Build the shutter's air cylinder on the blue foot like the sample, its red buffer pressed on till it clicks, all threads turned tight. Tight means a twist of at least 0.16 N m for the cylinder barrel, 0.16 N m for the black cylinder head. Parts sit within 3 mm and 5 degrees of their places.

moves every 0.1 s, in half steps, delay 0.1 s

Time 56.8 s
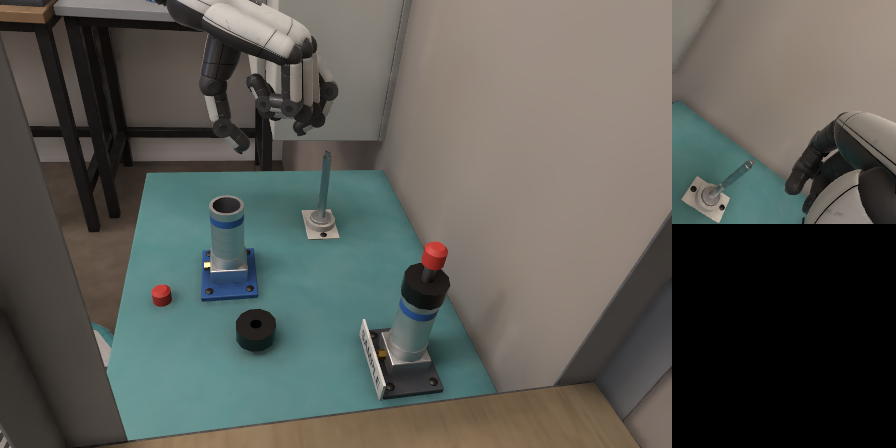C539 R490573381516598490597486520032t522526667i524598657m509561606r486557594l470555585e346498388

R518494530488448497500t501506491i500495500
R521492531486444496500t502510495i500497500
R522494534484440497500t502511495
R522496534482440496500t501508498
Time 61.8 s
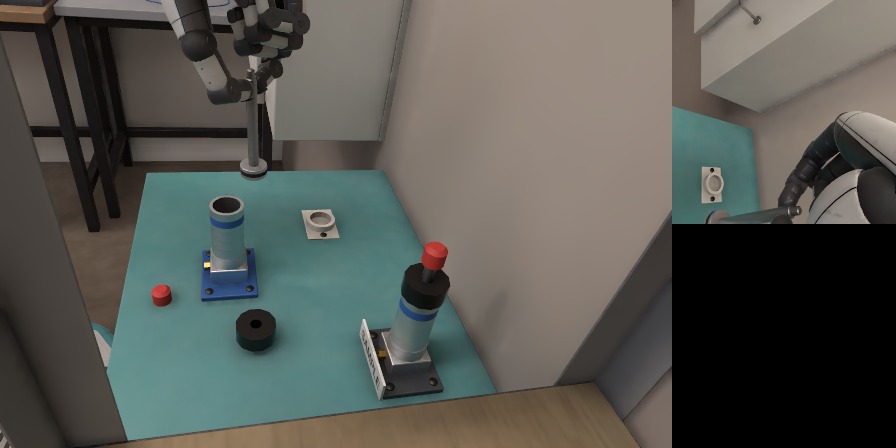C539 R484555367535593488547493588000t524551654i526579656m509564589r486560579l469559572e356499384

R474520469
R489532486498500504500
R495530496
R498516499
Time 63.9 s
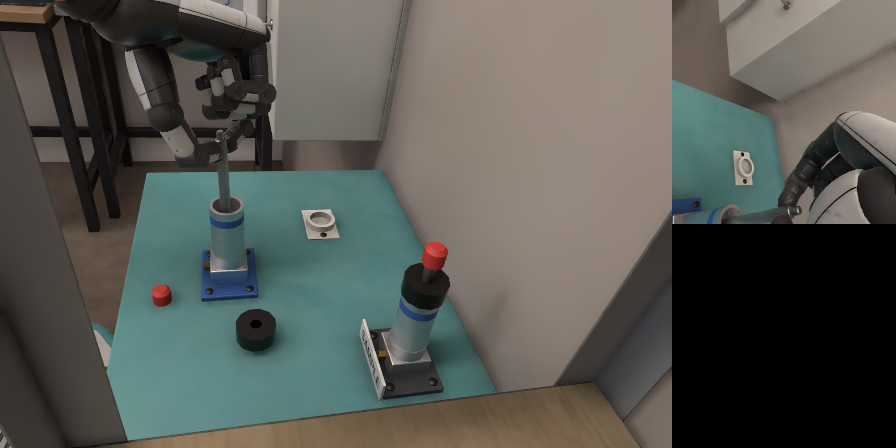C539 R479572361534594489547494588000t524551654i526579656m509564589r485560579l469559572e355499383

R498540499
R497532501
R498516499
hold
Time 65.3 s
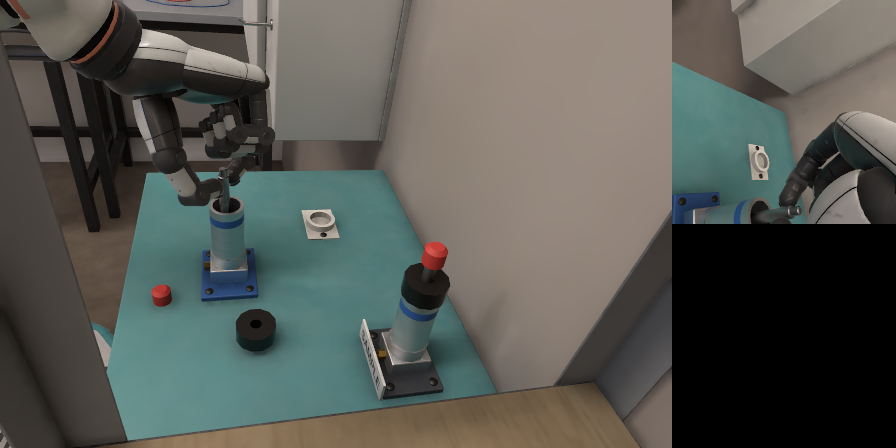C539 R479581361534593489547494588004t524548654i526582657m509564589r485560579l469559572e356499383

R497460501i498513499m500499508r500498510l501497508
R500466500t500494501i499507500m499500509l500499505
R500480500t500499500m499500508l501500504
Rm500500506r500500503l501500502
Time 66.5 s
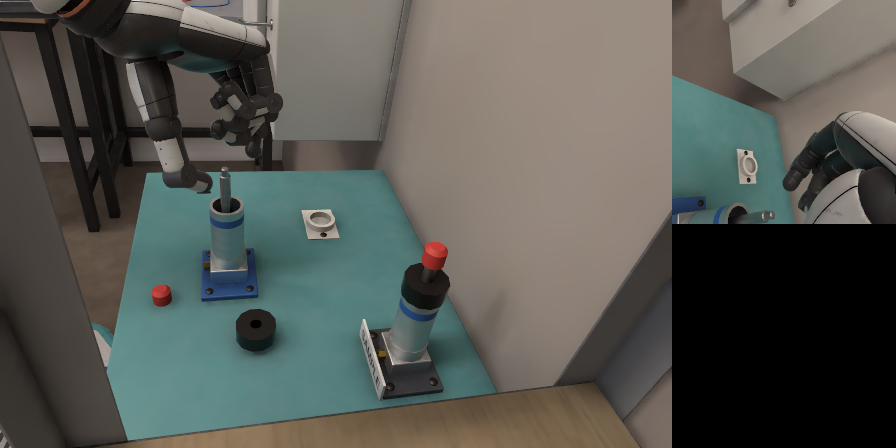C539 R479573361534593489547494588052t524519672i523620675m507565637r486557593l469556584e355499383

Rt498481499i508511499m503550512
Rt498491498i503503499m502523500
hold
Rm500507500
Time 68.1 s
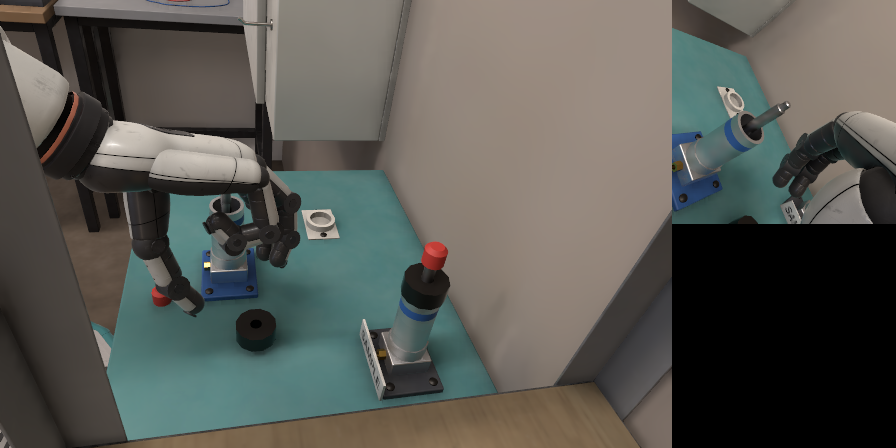C539 R484593338531594490571484568069t521520677i533609678m509611678r486557594l470555585e364501375

R499504502t500501500i500497500
Rt501509499i500492499m500492499r500501497l500501497
Rt500499500i500499500m500499500r501500500l501500500
Rt500508499i500498499m500496499r500500499l500500499
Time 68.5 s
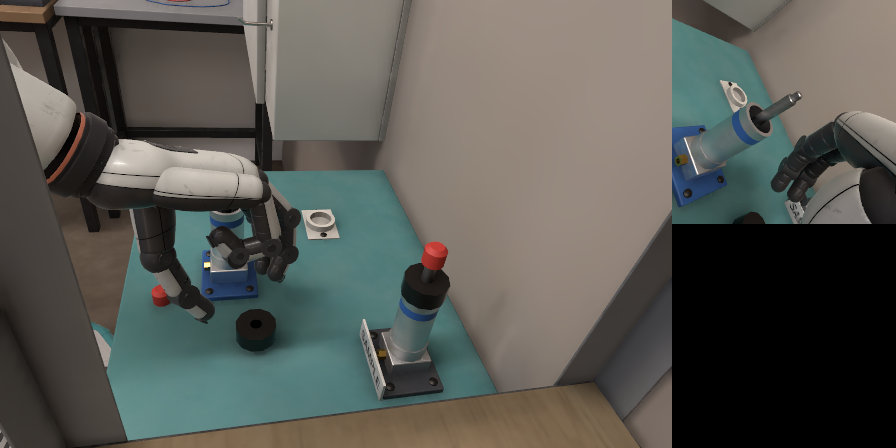C539 R484595338532594489572484568055t522528676i533603678m509605677r486557592l470556583e364501375

Rt499498500i500504500m500502500r500500502l500500502
R499500502l500500501
Rr500500501
hold
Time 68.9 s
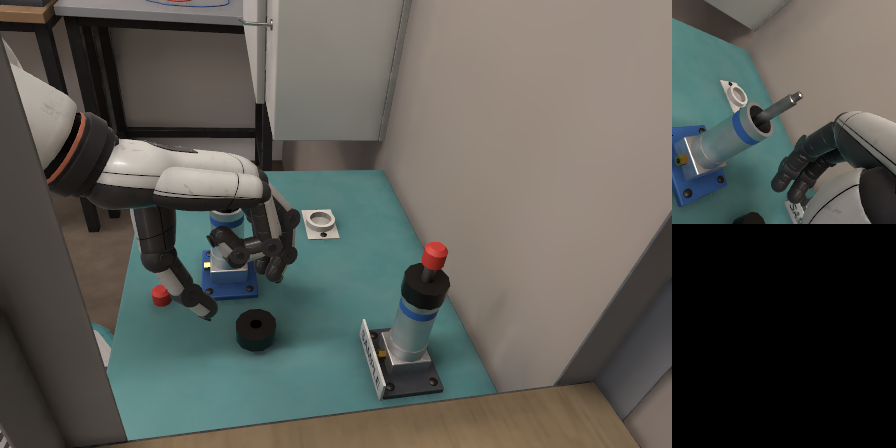C539 R484595339532594488572484568057t521527676i533606678m509606677r486557594l470555585e364501375

hold
R508508497502500505500
R518520495505500513500
R527534492509500524500
R528540490512500533500
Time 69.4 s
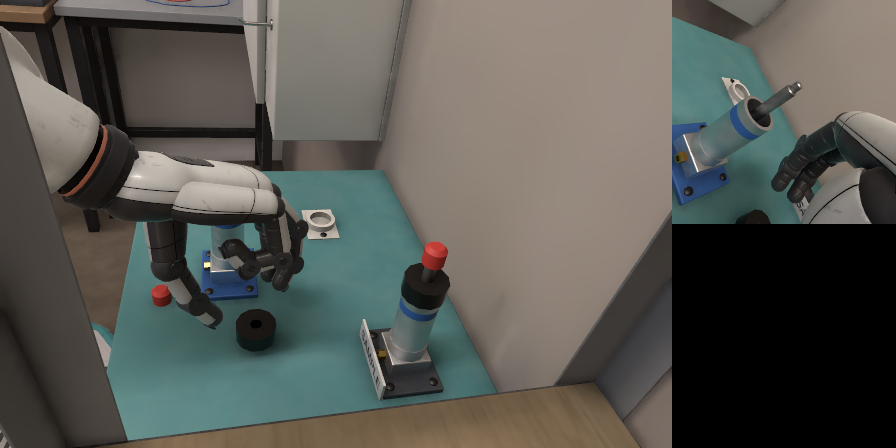C539 R487598338525596491573487568058t521527676i533606678m509606677r486557594l470555585e368502373

R521540492510500533500
R513536495508500527500
R504528500506500516500
R502522501505500509500
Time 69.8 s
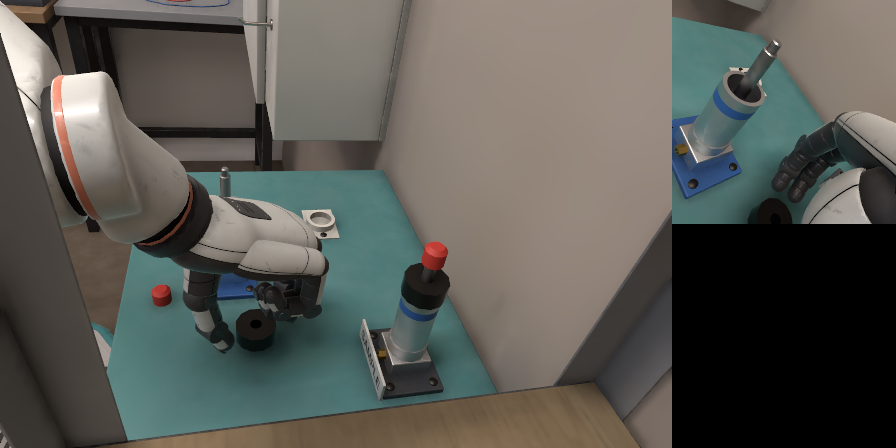C539 R490607337502600499574499567058t521527676i533606678m509606677r486557594l470555585e383510364

R499510502
R497502501
hold
hold
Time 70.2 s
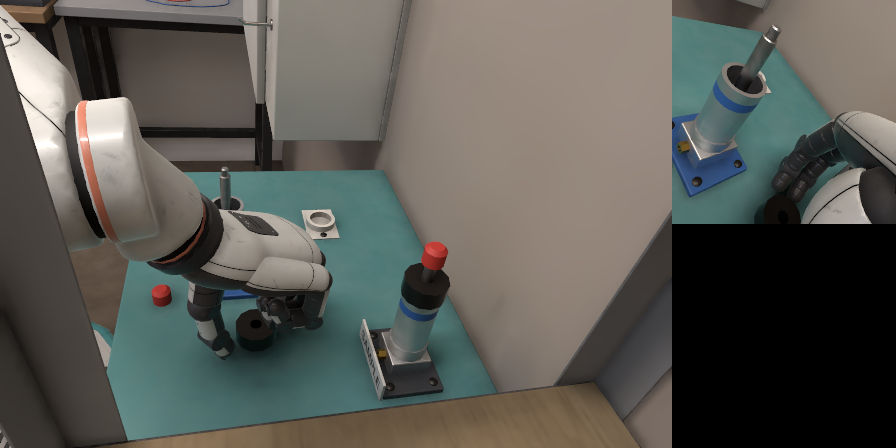C539 R490610337500600500574500567058t521527676i533606678m509606677r486557594l470555585e386512363

Rt500503500i500498500m500498500
Rt500505500i500496500m500496500
hold
Rt500504500i500496500m500496500
Rt500503500i500496500m500496500
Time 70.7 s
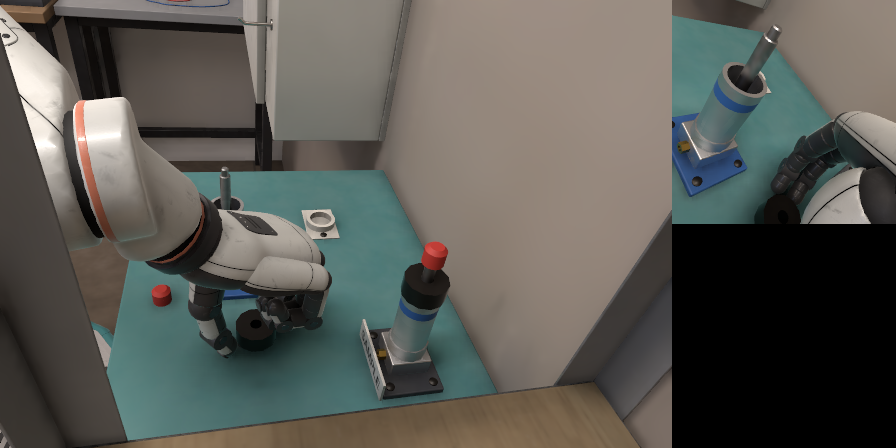C539 R490610337500600500574500567050t521531676i533603678m509603677r486557594l470555585e386511363

Rt500503500m500496500
Rt500503500i500496500m500496500
Rt500503500i500496500m500496500
Rt500503500m500496500
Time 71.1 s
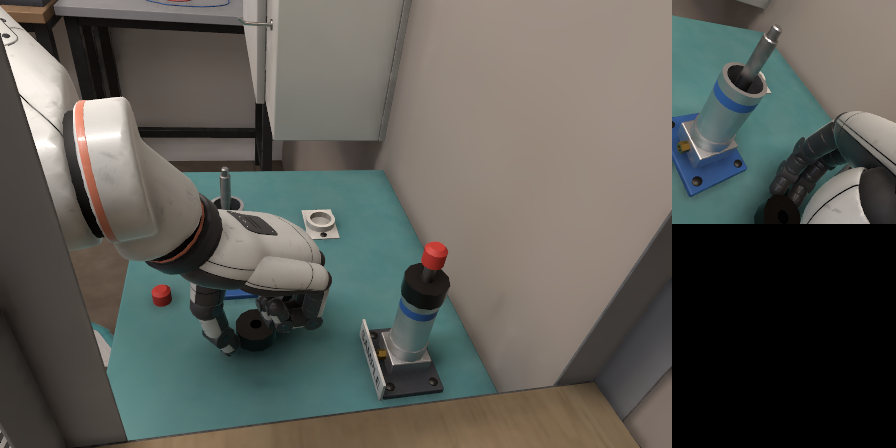C539 R490610337500600500574500567043t521534676i533599678m509598677r486557594l470555585e386511363

Rt500498500i500497500m500496500
Rt500498500i500496500m500501500
Rt500505499i500499500m500499499
Rt501518497i499495499m500494498r500500496l500501497
Rt502528493i499490497m499488496l501501496
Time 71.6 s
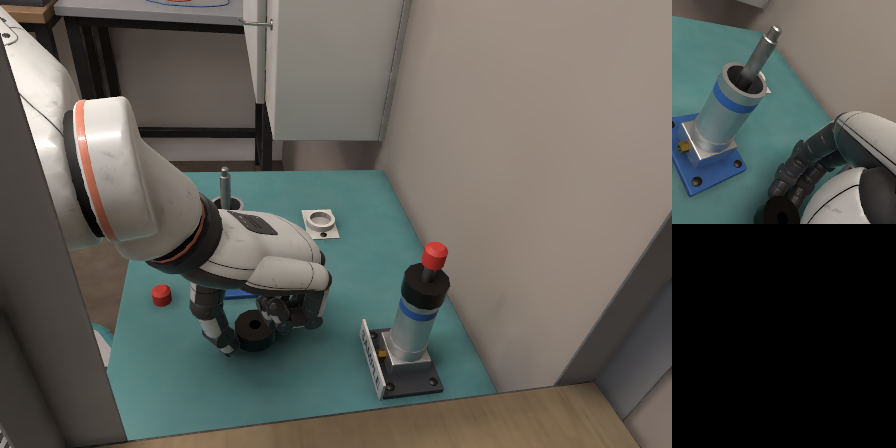C539 R490610337500600500574500567041t521533676i534595678m509596677r486557594l470555585e386511363

Rt503529492i498486496m499486495r500500496
R499490502t502521495i499488497m500488497r500500496l501501496
R499478502t501519496i499489498m500489497r500500496
R497462501i499490497r500500496l501501497
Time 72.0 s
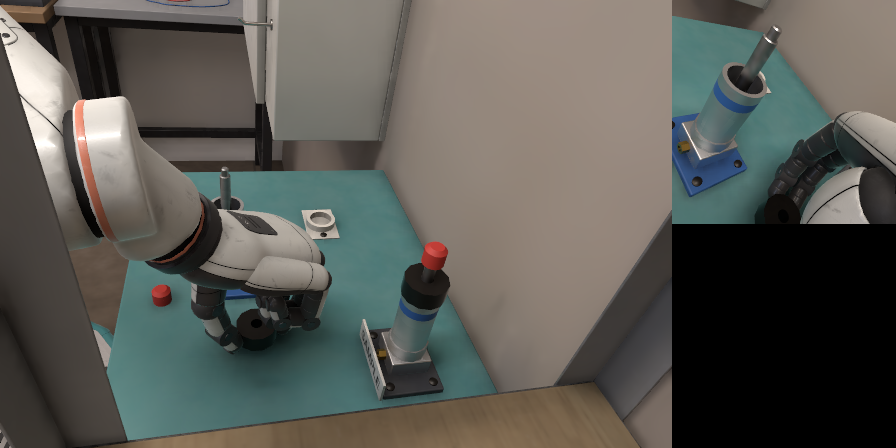C539 R490609337500600500574500567036t522537676i534595678m508595677r486557589l470557580e385511363

R497450503500498500500t501520495r500501496l500501497
R494428508500488500500t502522494i498490497r500501496l500501497
R490408518500476500500t502525493i498489497m500488496r500501496l500501497
R484394526499464502500t502528492i498487497m500487495r499501496l500501497
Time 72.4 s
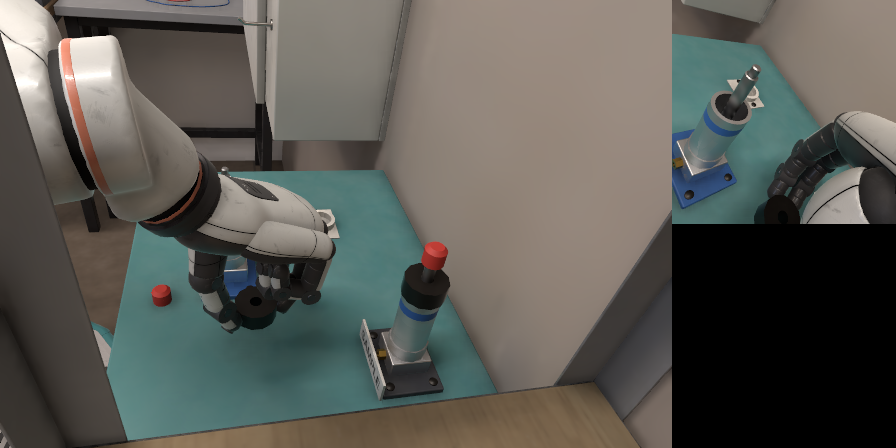C539 R489598338501600500571500570036t521537677i534594677m509594678r486558584l470558576e384510364

R482392531499454502500t502529491i498486496m499486494r499501497
R480392537501450503500r499502498l500501498
R477398542501450503500m499486495
R475400548501450503500
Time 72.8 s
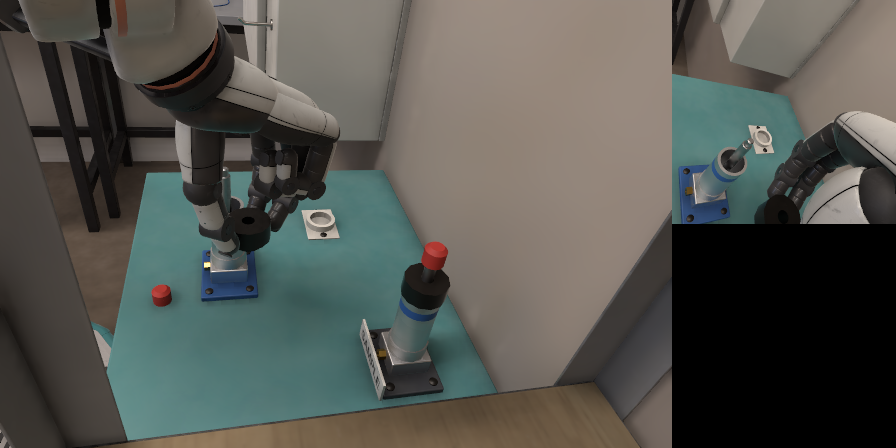C539 R486575344502600499546500589036t521537676i534594678m508594677r486559580l469559573e385510365

R473406552502452505500
R472424553502458505500
R474454550500468504500
R476490544500476504500
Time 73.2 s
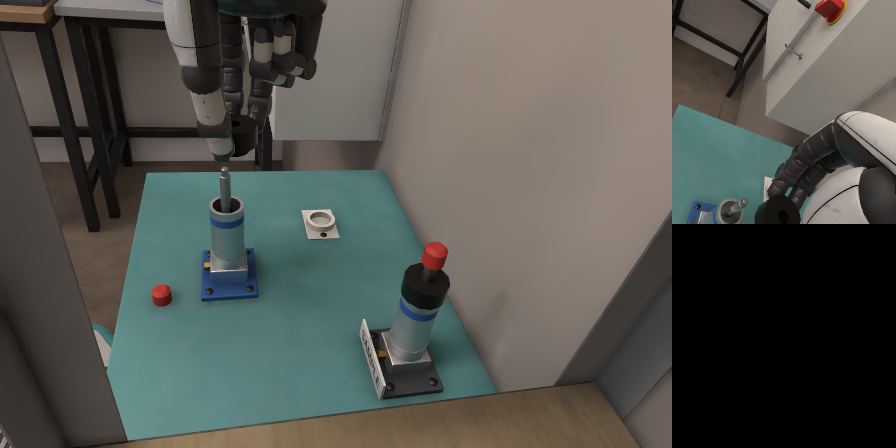C539 R481556354502600499512500599036t521537676i534594678m508594677r486560580l469560572e390513366

R482524531502482505500
R489548519502488505500
R494554508501494503500
R497544503
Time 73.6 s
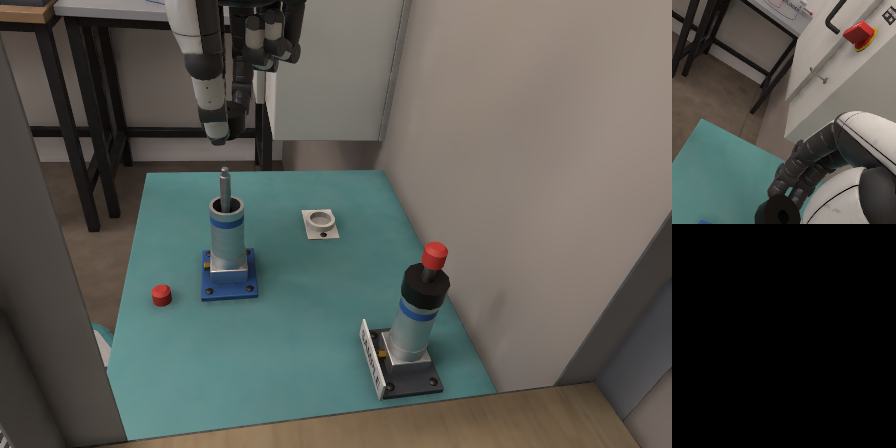C539 R477559361501600499498501600036t521537676i534594678m508594677r486560580l469560572e389512369

R497530501
R497512501
hold
hold
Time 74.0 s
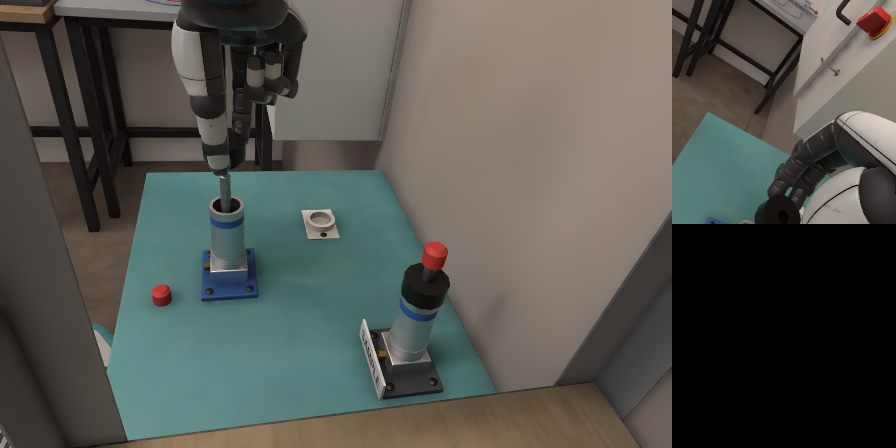C539 R477566362500600500497500600036t521537676i534594678m508594677r486560580l469560572e389511369

hold
R498508499
R498514499
R496514498
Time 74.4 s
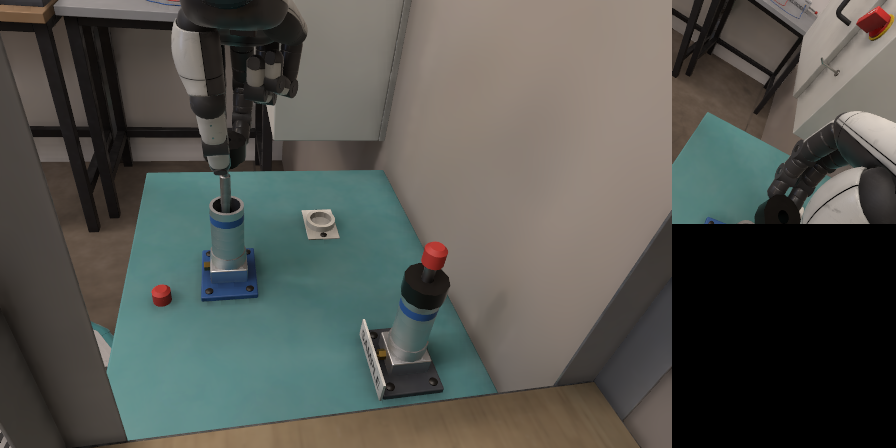C539 R477567362500600500497500600036t521537676i534594678m508594677r486560580l469560572e389511369

R496510498
R498508499
R497506501
R497506501
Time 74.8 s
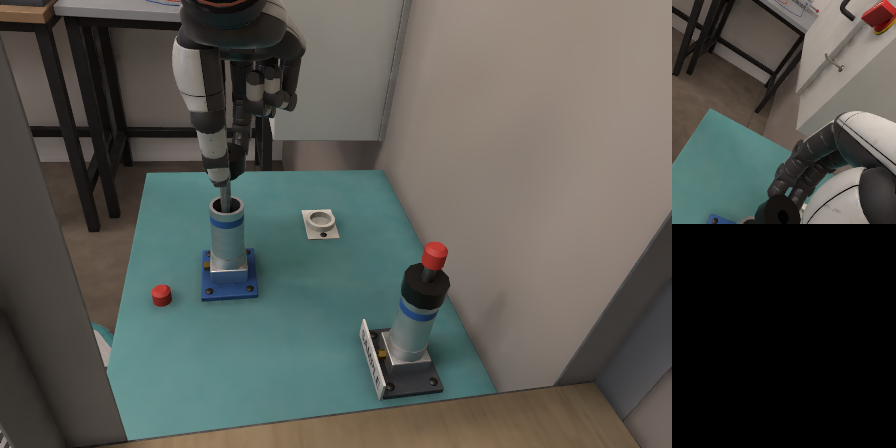C539 R477570361500600500497500600036t521537676i534594678m508594677r486560580l469560572e389511369

R497504501
hold
hold
hold
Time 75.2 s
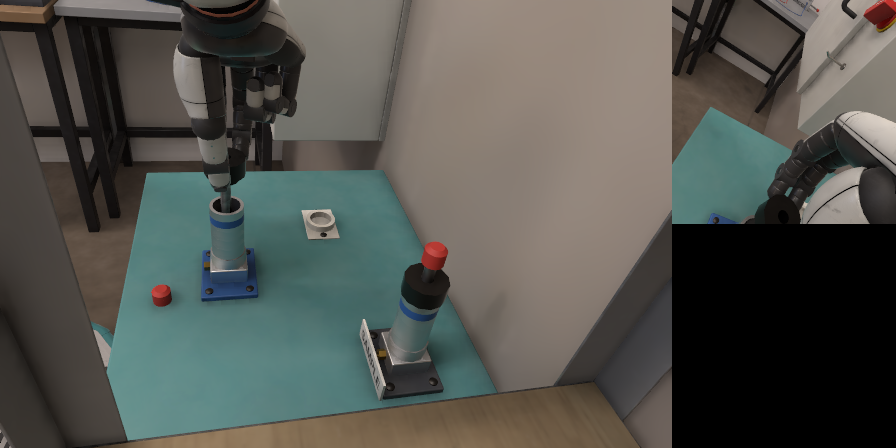C539 R477571362500600500497500600036t521537676i534594678m508594677r486560580l469560572e388511369

hold
R497518501
R497538501
R497542501
R498530499
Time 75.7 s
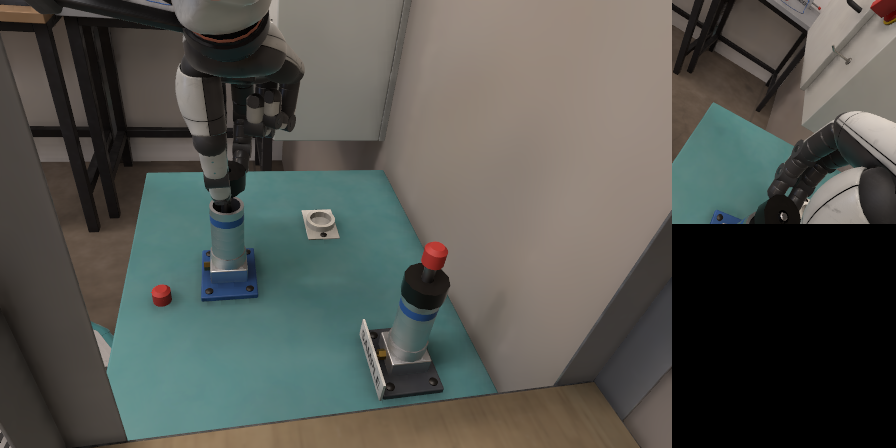C539 R477577362500600500497500600036t521537676i534594678m508594677r486560580l469560572e388511369

R498518499
R497510501
R497506501
hold
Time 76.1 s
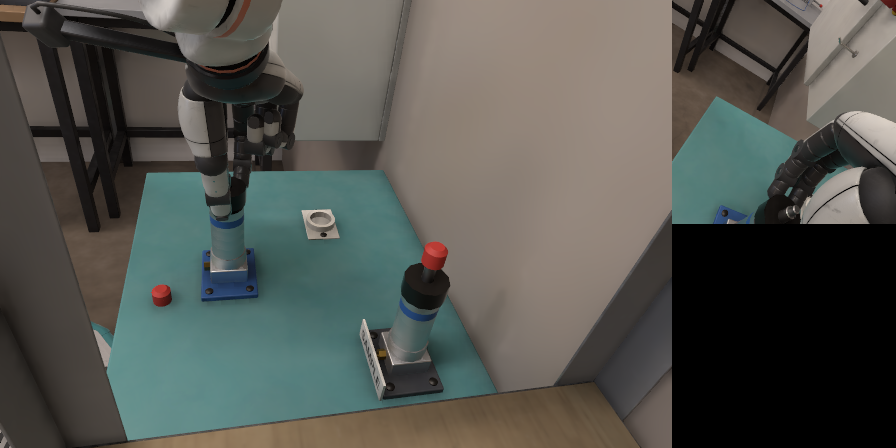C539 R477581362500600500497500600036t521537676i534594678m508594677r486560580l469560572e389511369

R498500499
hold
hold
R497500501500512500500
R497500501500530500500
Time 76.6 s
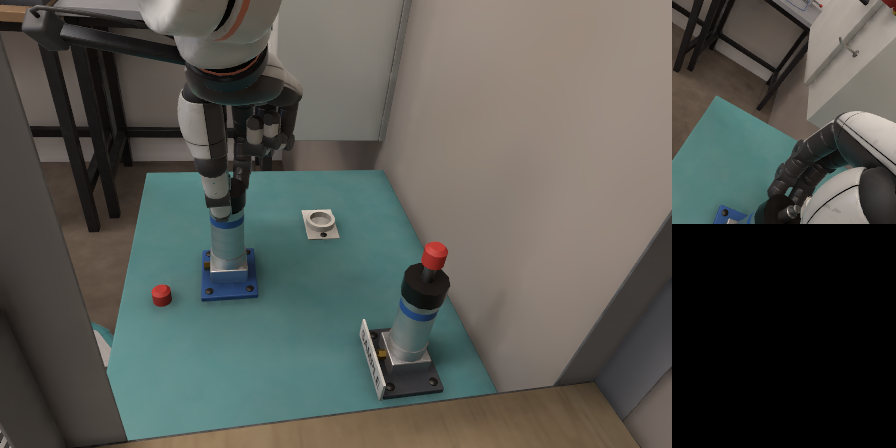C539 R477582362500600500498500600036t521537676i534594678m508594677r486560580l469560572e389511369

R497500501500558500500
R497500501501580498500
R497500501499586497500
R497500501499586497500
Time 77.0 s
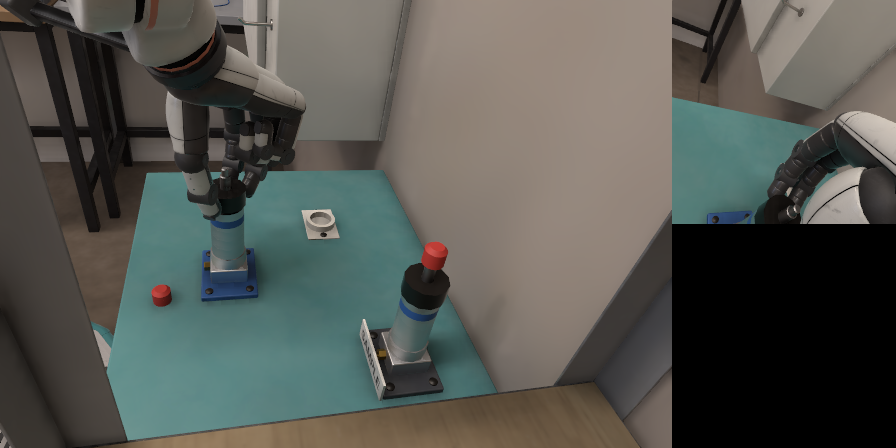C539 R477582362499600500544500590036t521537676i534594677m508594677r486560580l469560572e378505373

R497500501499584497500
R497500501500576496500
R497500501500566496500
R499500502499564497500
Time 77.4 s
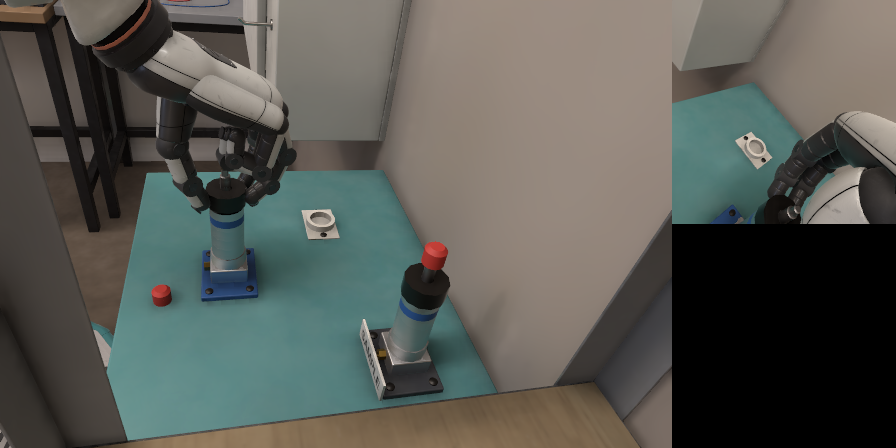C539 R477582362499600501590500544036t521537676i534594677m508594677r486560580l469560572e357499383

R499500502498558499500
R497500501496552498500
R497500501496546498500
R499500502498546499500
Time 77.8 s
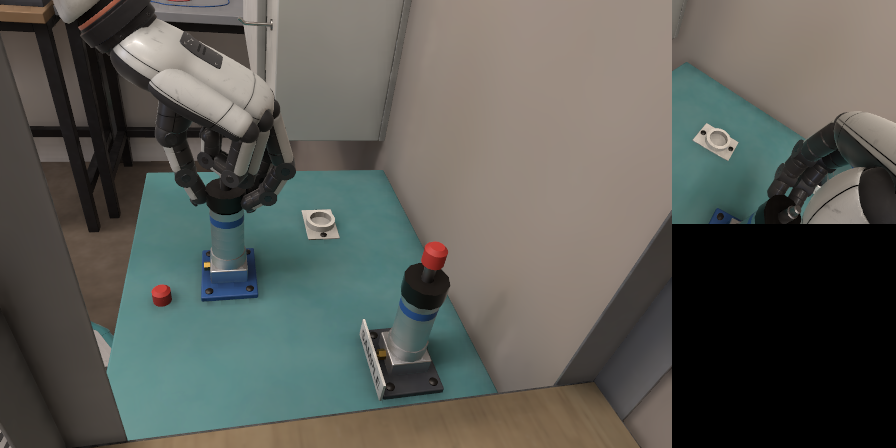C539 R477582362500600500600500504035t520537676i534594677m508594677r486560580l469560572e348498387

R500500500500546500500
R498500499500546500500
R499500502497546501500
R499500502497546501500
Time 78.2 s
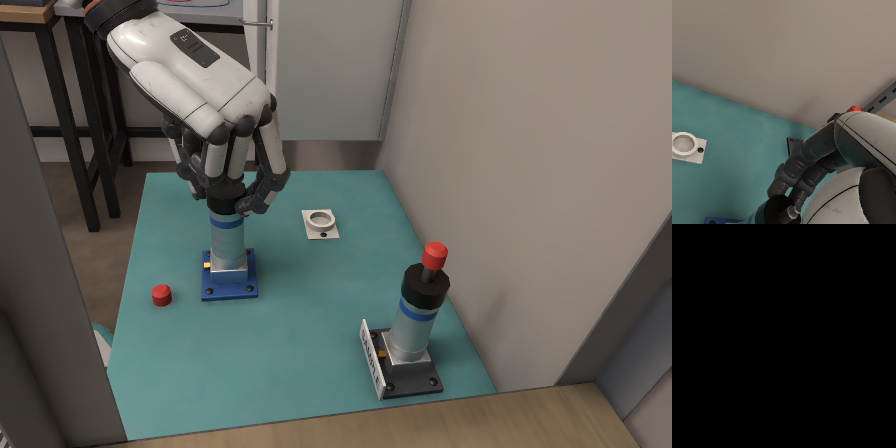C539 R477582362500600501597500474035t520537676i534594677m508594677r486560580l469560572e345498388

R499500502499546502500
R500500500499548502500
R500500500499556502500
R500500500499562502500
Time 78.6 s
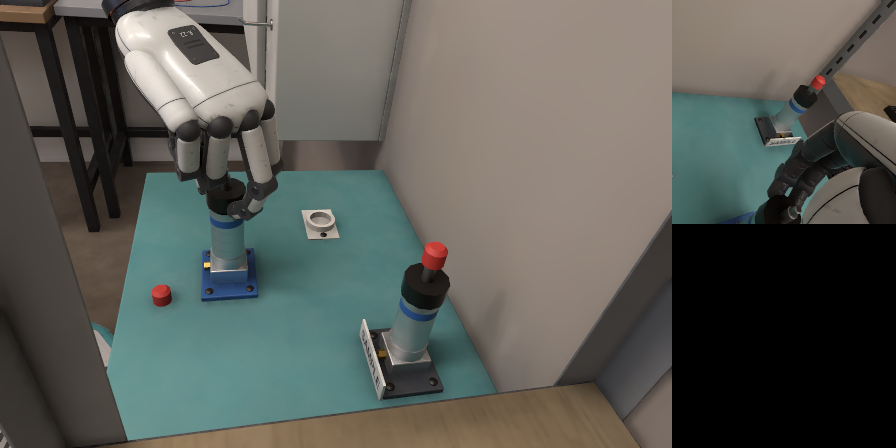C539 R478582362500600501581500441036t520537676i534594677m508594677r486560580l469560572e346498388

R500500500499568502500
R500500500499580502500
R500500500499592502500
R500500500500598504500
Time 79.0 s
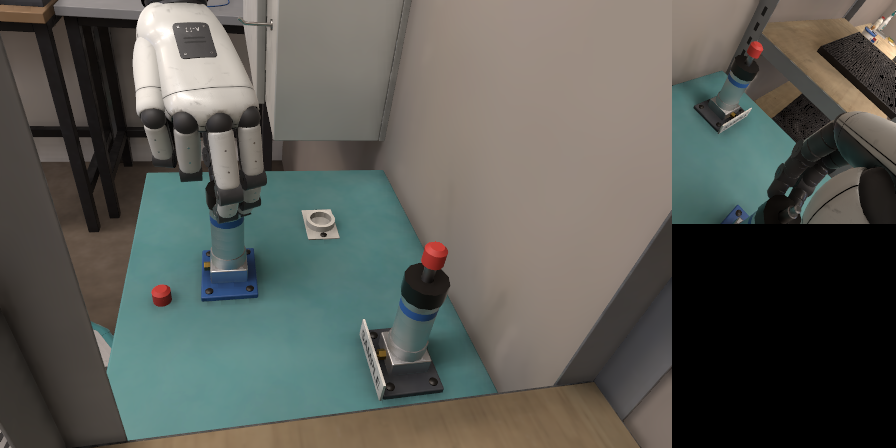C539 R478581362502600500536500407036t520537676i534594677m508594677r486560580l469560572e355499388

R500500500502596505500
R500500500502594505500
R498500499501594503500
R498500499501588503500
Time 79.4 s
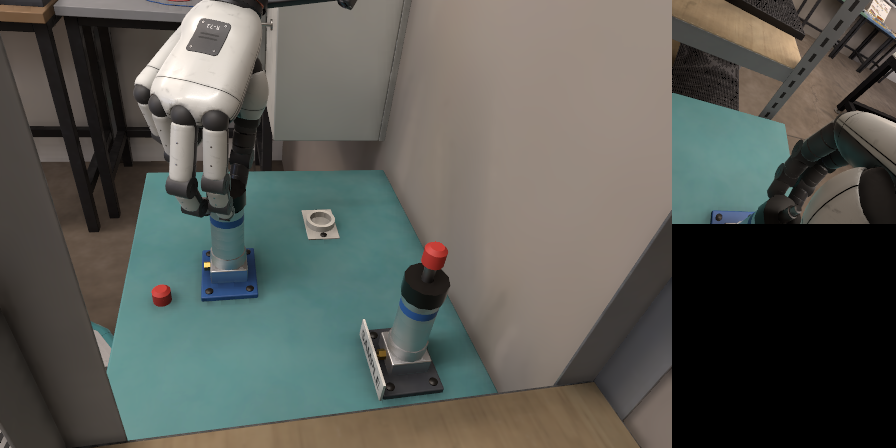C539 R478581362501600499457500410036t520537676i534594677m508594677r486560580l469560572e383506389

R498500499503580503500
R498500499504572502500
R498500499504566502500
R498500499504546502500
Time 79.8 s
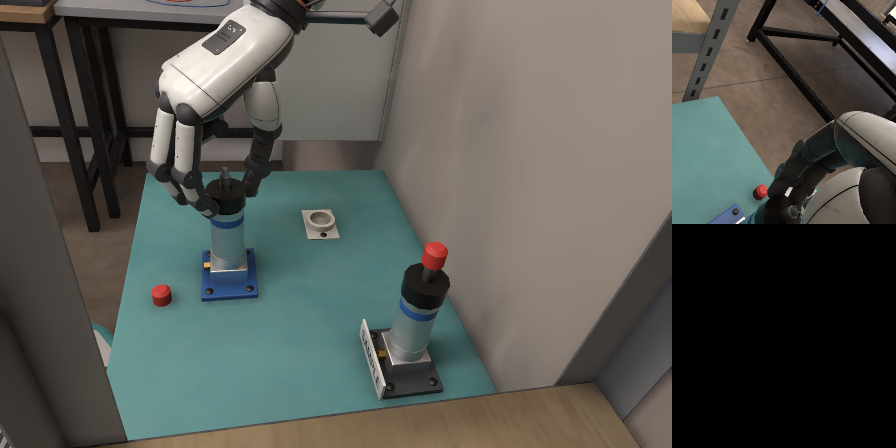C539 R478581361501600499418500442036t521537676i534594677m508594677r486560580l469560572e396513387

hold
hold
hold
hold
R498500499500502500500t502518496i498492498m500491497
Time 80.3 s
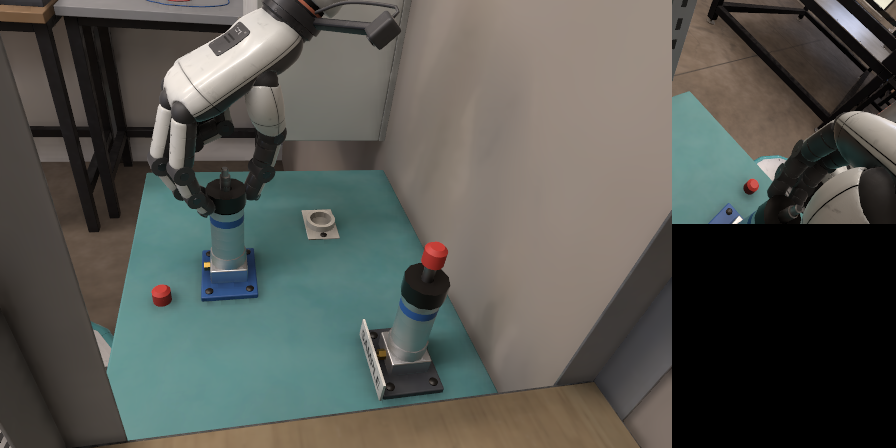C539 R478582361500600500411500454036t521537676i534594677m508594677r486560580l469560572e401517385

Rt500503500i500499500m500498500
Rt500499500i500501500m500501500
Rt500499500i500502500m500502500
R500500500t500499500i500502500m500502500
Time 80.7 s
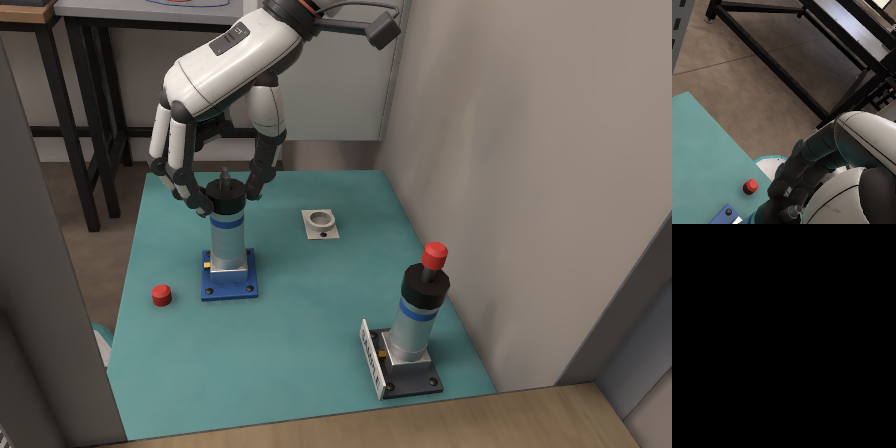C539 R477582361500600500411500455039t520535677i534595678m508595678r486560580l469560572e401517385

Rt500498500i500502500m500502500
Rt500494500i500506500m500507500r500499502l501498503
R498498499501496498500t501495500i500507500m501508500r500499505l500498505
R497498501500486500500t501497500i500505500m501505500r500499505l501497508
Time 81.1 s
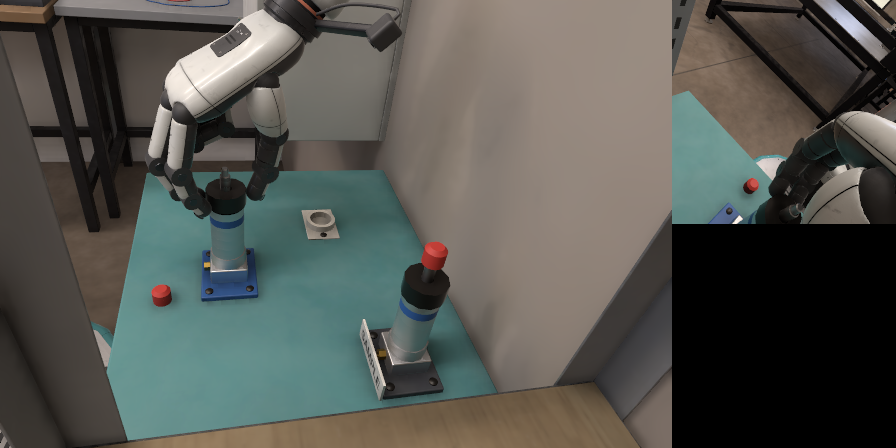C539 R478582361500600500411500454051t520530677i534601678m508602678r486559582l469558575e401517385

R496496500500472500500r500498509
R497498501500450500500r500499507l500500504
R497496501499430497500r500499507l500500502
R497496501499420497500r500500503l500500502
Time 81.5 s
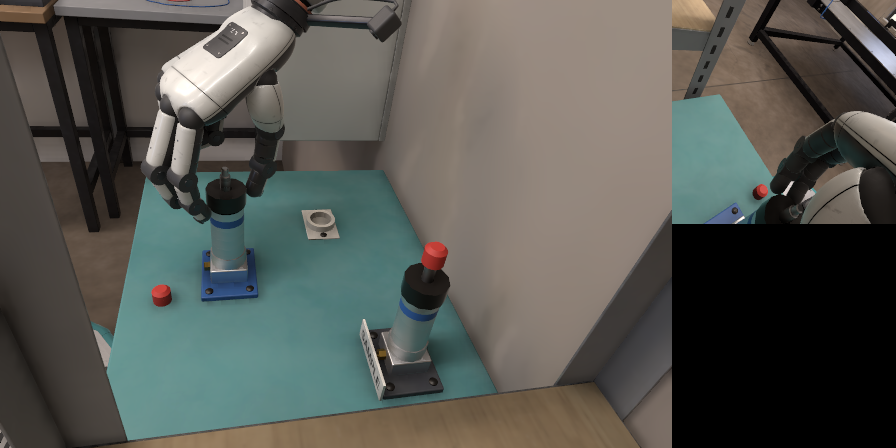C539 R478582362499600500428500431053t521529677i534603678m509604678r486557591l469557581e397514387

R497496501499412497500r500500502l501500502
R497496501499408497500r500500501l501500502
R497494501499404497500
R496494500499404497500l501499501
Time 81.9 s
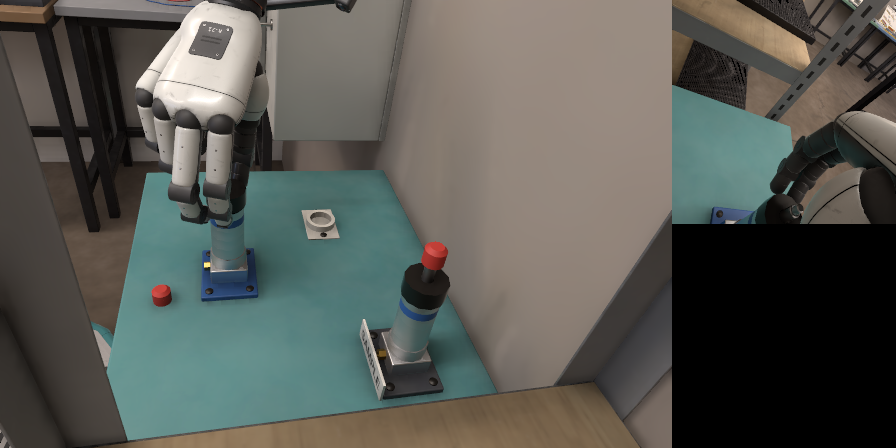C539 R478582362499600501488500401053t521529677i534603678m509604678r486557594l469556583e378504389

R496496500500402496500
R496496500500404496500l500499501
R496496498500416496500
R496496498501430494500
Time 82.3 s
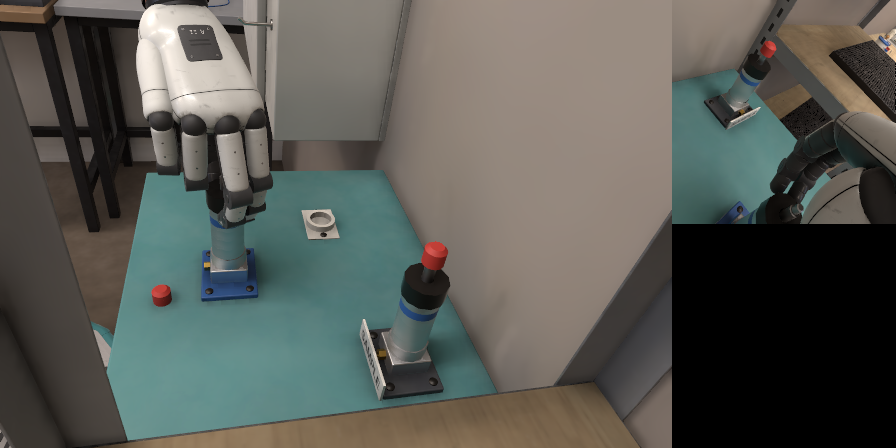C539 R477582362498600500557501418053t521529677i534603678m509604678r486557594l470555584e356499388

R498496499500434496500
R496496498500442496500l501500500
R497496497502450496500
R497498497502454496500
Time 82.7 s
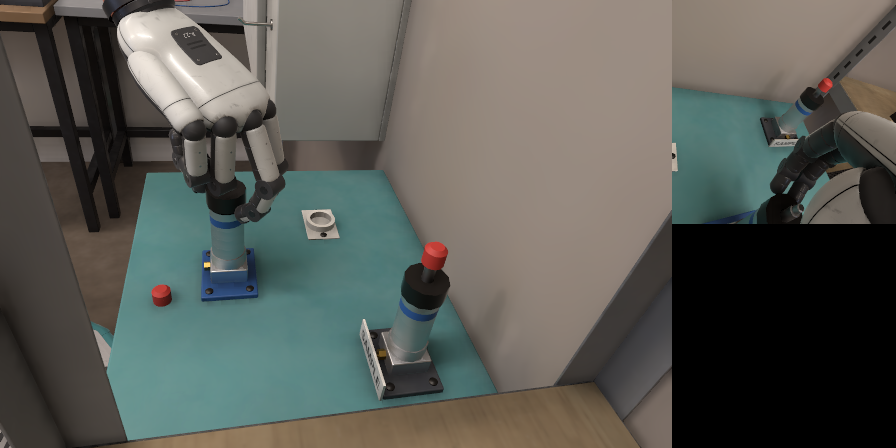C539 R477582362499600499589501453053t521529677i534603678m509604678r486557594l470555585e346498388

R499496497501456498500
R499498497501456498500
R499498497501454498500
R499498497501454498500
